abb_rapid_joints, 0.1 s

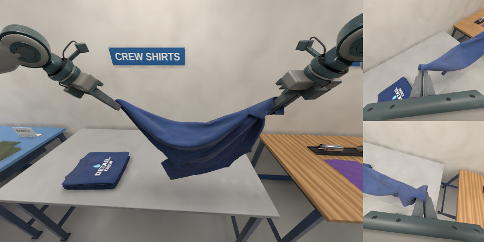R joints 103 56 -61 117 -90 102 -130, 580 -298 1368, 52 10 -85, 17 -98 0, 4. L joints -38 115 67 118 102 -68 29, 581 304 1368, 56 -27 -79, -43 -90 0, 4. Torso joints 814. Base. Head 4 30. Camera 145 7 1564, 86 6 -50, 7 -100 0
T_ROB_R: MoveAbsJ [102.9,56.0,-60.6,117.2,-90.1,102.2,-129.6], vmax, fine, tool0;
T_ROB_R: g_MoveTo 4.0;
T_ROB_L: MoveAbsJ [-38.5,115.4,67.5,118.1,102.5,-67.9,28.9], vmax, fine, tool0;
T_ROB_L: g_MoveTo 4.4;
Set_torso [814.4];
Set_base [0.0,0.0,0.0];
Set_head [4.1,30.1];

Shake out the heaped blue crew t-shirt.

T_ROB_R: MoveAbsJ [102.8,56.3,-60.9,117.6,-90.2,101.8,-129.3], vmax, fine, tool0;
T_ROB_R: g_MoveTo 0.0;
T_ROB_L: MoveAbsJ [-38.6,115.3,67.2,118.3,102.2,-67.6,28.9], vmax, fine, tool0;
T_ROB_L: g_MoveTo 0.0;
Set_torso [787.8];
Set_base [-0.2,-0.1,0.0];
Set_head [4.2,30.1];
